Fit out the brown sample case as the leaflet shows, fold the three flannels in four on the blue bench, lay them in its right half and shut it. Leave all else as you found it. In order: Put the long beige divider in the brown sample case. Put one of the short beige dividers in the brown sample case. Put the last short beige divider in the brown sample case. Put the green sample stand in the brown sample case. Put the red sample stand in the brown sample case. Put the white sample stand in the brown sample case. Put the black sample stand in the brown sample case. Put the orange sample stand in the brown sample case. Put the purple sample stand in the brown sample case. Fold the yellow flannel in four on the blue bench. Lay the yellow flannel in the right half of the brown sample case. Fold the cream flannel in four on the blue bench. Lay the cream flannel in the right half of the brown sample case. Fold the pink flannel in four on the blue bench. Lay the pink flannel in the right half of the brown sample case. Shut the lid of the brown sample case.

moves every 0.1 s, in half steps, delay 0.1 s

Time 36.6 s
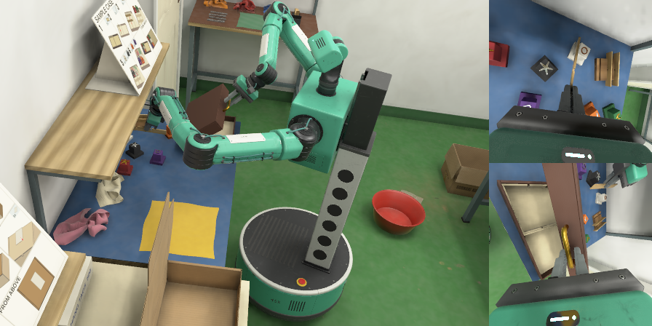C538 R517760689434575504425434504015e565690774 L437783655464589528504472596003e497731558

R478478504500500496500 L518492446494502499500
R469472504499500493500 L521492448495504497500
R461470504499500490500 L522492446493504496500
R455468503499500490500 L525492445493502496500
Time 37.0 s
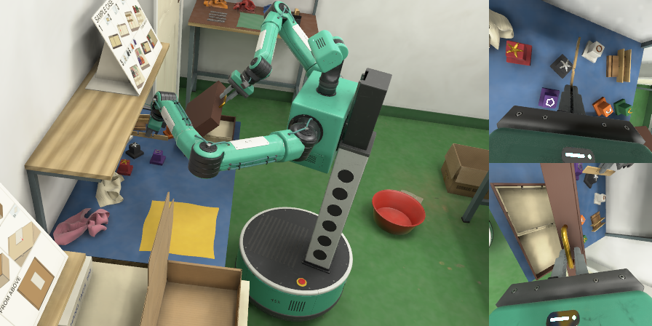C538 R512756689438578504422438505015e566690775 L441782643467591525506476597003e503731549

R452470504499500490500 L528492444493502496500
R452472506500500491500 L533492443491504495500
R450476505500500491500e488502489 L537492447491504495500e527494467
R450480505499500490500 L539492453491504495500
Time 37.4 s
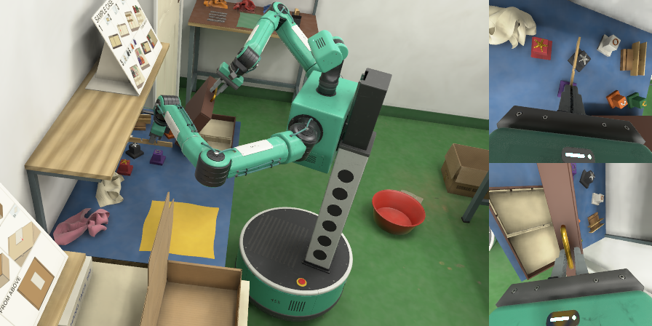C538 R501750690444583503417444505015e564691774 L447781631470593520508481598003e509732540

R449482507499500490500 L542494464491502495500
R446484507500500491500 L548496474491502495500
R445488505500500491500 L551496482491500495500
R446492503499500490500 L555498486491500495500
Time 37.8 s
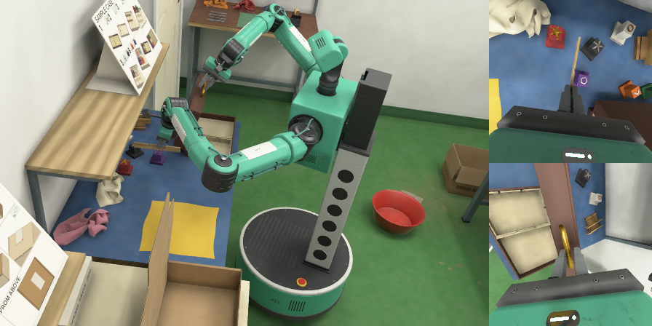C538 R489746690451587503413451505015e561692771 L456780623473595515509487599003e514732534

R445494505499500490500 L560500489491498495500
R444496506500500491500 L562500490493498496500
R447500506500500491500 L564498491493498496500
R448504504499500490500 L566498492493498496500e510492494
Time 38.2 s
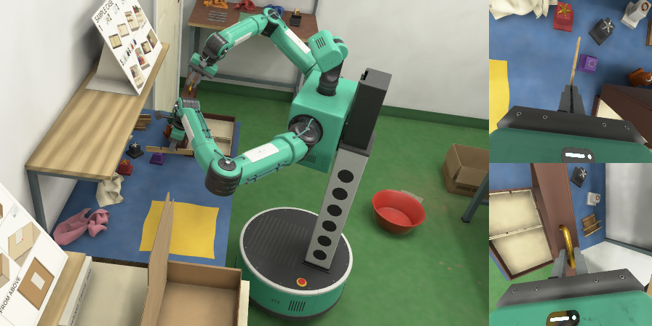C538 R475746691459591503409459505015e553697764 L470780621476597509507493599003e518732530

R452506504499500493500 L564498496490498497500
R457508504499500493500e476514469 L561498496490498497500
R469506504 L557498499493498496500
R478504502499500497500 L554500502495498497500
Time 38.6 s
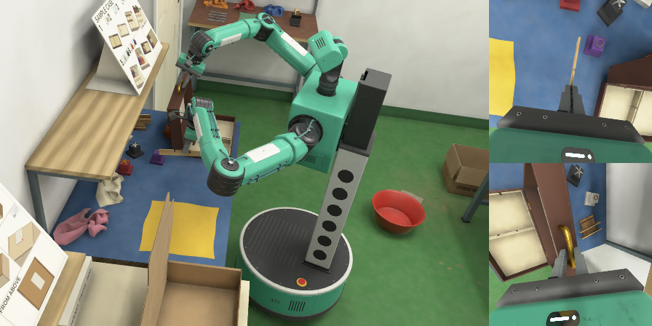C538 R465748692465594502407465505015e549700758 L483780620478598502506499600003e520730529

R492502502 L556500510496500500500
R499500502 L559502518496500503500
R504498502500500500500 L560502528
L556504535499500502500
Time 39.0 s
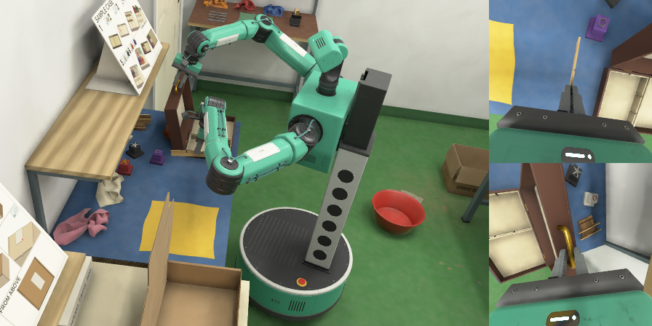C538 R463748692466594502406466505015e548700757 L495781623477597500505501600003e517729531

L548506542497500501500
L540508544496500503500
L527508546500500504500
L517508548502500505500
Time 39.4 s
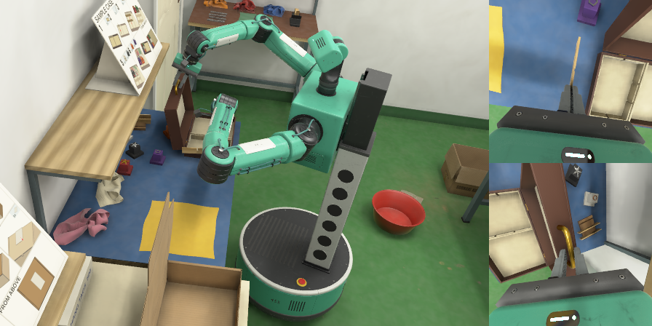C538 R463748692466594502406466505015e548701757 L502783631476597498505503600003e511727539

L514510551502500505500e462484554
R502498501 L513512552503500506500
L509512555503500506500
L509514555503502506500
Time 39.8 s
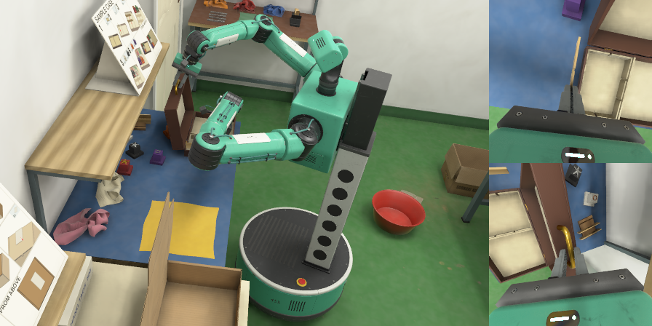C538 R463748692466594502406466505015e548701757 L505786644471596500505502600003e501724554

L507516554503502506500
L507516551503500506500
L505512541502500505500
L504508531
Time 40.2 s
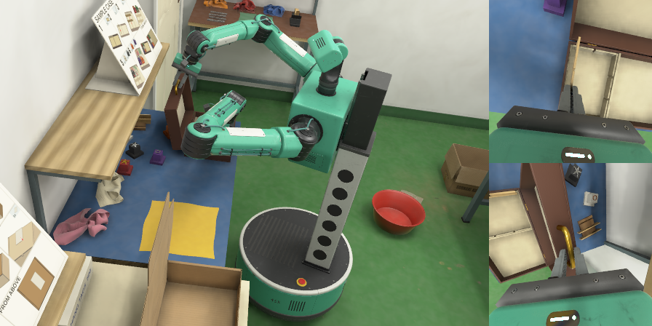C538 R463748692466594502406466505015e548701757 L505789654467594502505500600003e494724567

L502504517501500503500
hold
hold
hold
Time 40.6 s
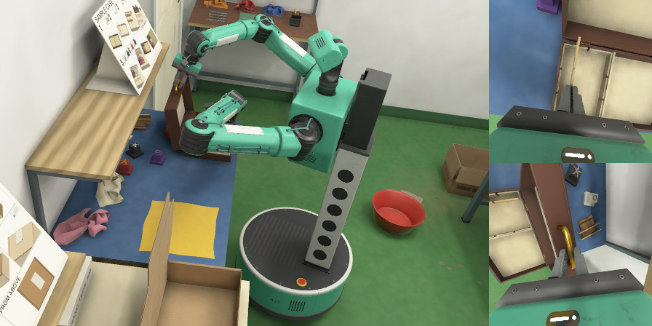C538 R463748692466594502406466505015e548700757 L505790656466594502505500600003e493725569

hold
hold
R503498504
R503496504 L501498503
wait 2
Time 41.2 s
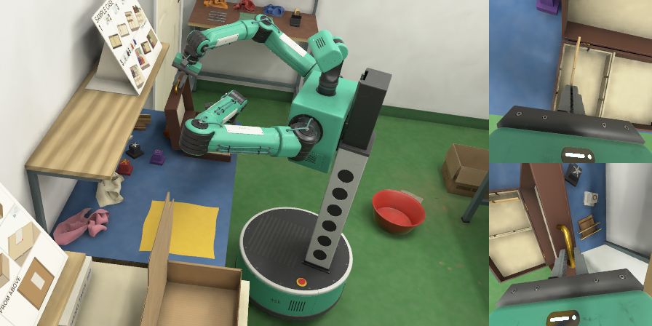C538 R463748692466594502406466505015e548700757 L505790656466594502505500600003e493725569

hold
L504500505
L504500509
L503502515
R504498502 L502504517
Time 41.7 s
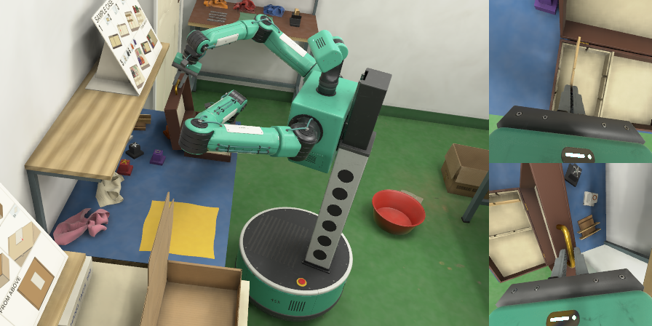C538 R463748692466594502406466505015e548700757 L505790658466594502506500600003e492725571

L501506519e493498521
L503506520
L503508520
L504508518
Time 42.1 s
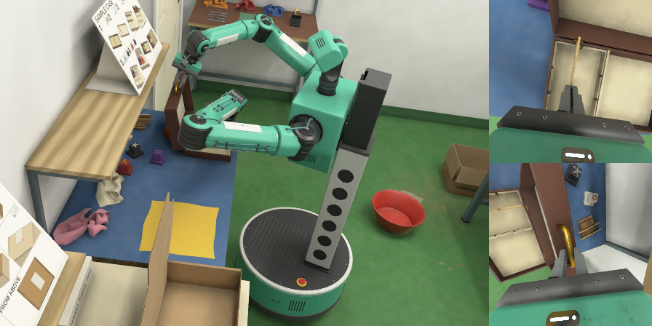C538 R463748692466594502406466505015e548700757 L505792661466594502505500600003e491724575

L504506514
L502504508
L503502504
hold
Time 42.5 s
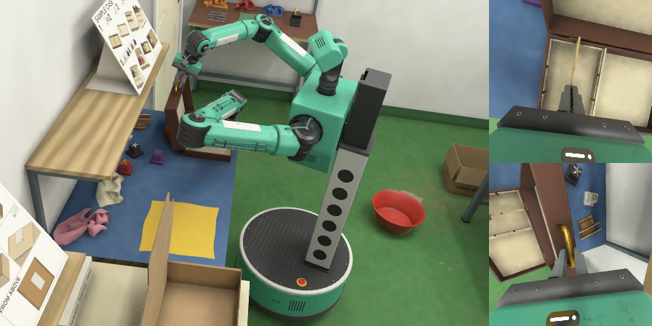C538 R463748692466594502406466505015e548700757 L505794664466594502505500600003e490725579

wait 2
L501500503
L501502503
L504504502
L504504502500498500500
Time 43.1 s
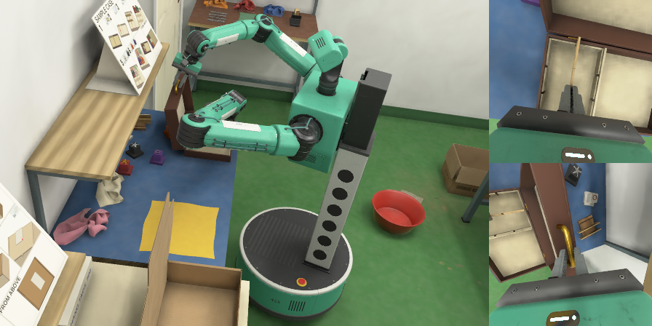C538 R463748692466594502406466505015e548700757 L505794664466594502505500600003e490726579

L502506501
L502506501
L502504501
L503504499
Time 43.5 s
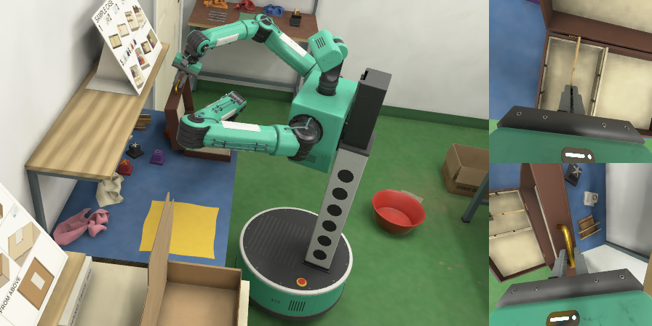C538 R463748692466594502406466505015e548700757 L505796664466594502505500600003e490727579

L503506499
L502506501
L502504501
L502504501
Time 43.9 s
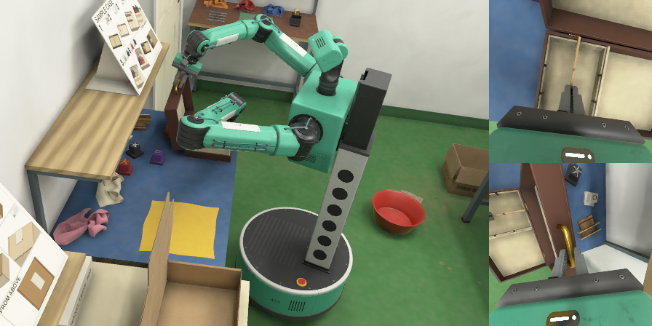C538 R463748692466594502406466505015e548700757 L505797664466594502505500600003e490728579

hold
hold
hold
L504500502
L504504502
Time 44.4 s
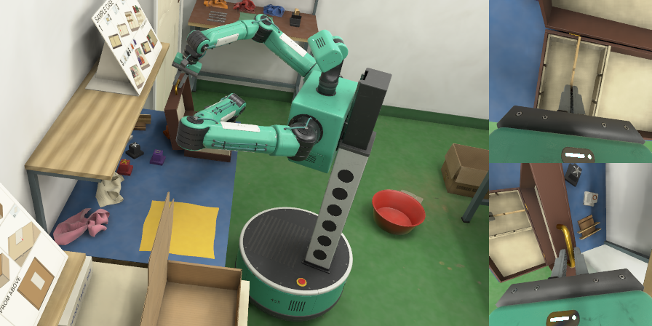C538 R463748692466594502406466505015e548700757 L505798664466594502505500600003e489728580

L502508501
L502508501
L503506499
L503506499
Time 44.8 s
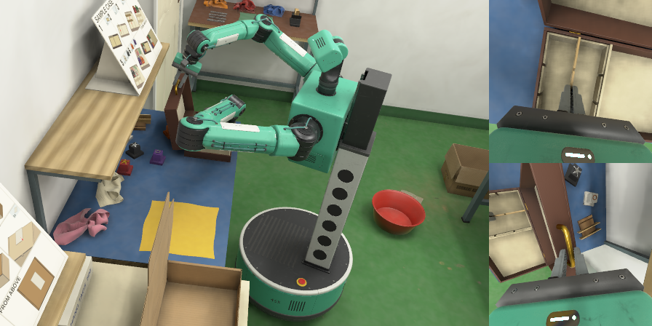C538 R463748692466594502406466505015e548700757 L505800664466594502505500600003e489729580

L502506501
L502506501
L502504501
L502504501
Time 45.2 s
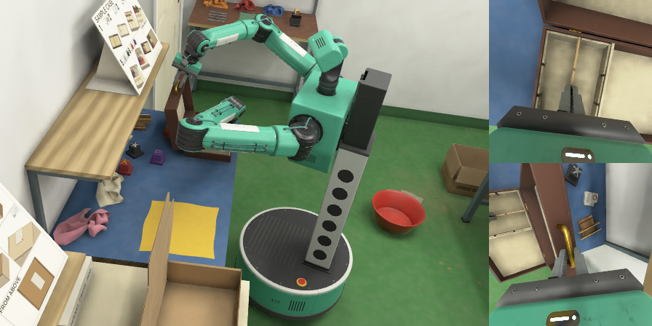C538 R463748692466594502406466505015e548700757 L505801664466594502505500600003e489730580

L502504501
L502498501
hold
hold
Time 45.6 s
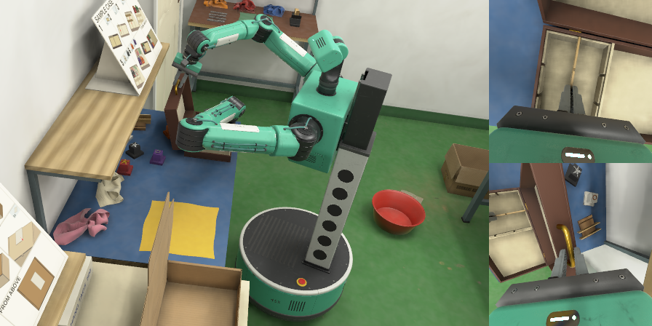C538 R463748692466594502406466505015e548700757 L505801664466594502505500600003e489730580

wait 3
L504500500
L504502500
L502504501
L502506501
